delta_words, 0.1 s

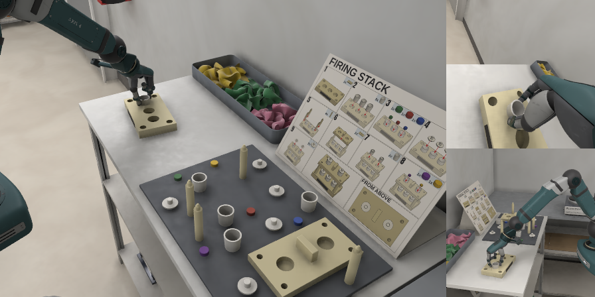R -250 644 1163, 0 100 0, 53 0 85, 20, tips 15 22 125, 15 70 126, 6 44 67. Base. Camera 688, 0 59 81, 100 0 0

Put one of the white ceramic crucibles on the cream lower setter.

R up 7 near 1 tipaway 0 open 7t500493500i500508500m500500501 B500500500
